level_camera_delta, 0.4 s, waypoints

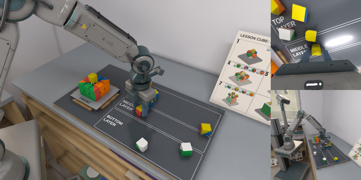R 21 538 512, 1 100 0, 67 0 -74, 39. Camera 1351, 0 65 76, 100 -1 0

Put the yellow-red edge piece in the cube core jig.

R500485500500502500461
